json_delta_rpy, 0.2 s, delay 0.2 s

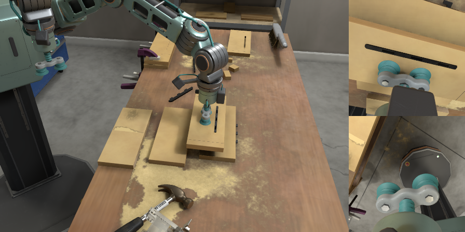R 451 85 235, 0 0 -100, 0 -100 0, 40. L 668 429 63, -2 -1 -100, 71 -71 -1, 0. Camera 1227 -99 642, -64 47 -60, 59 80 0

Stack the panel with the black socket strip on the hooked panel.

{"left": {"position": {"x": 2.0, "y": 4.5, "z": -12.7}}}
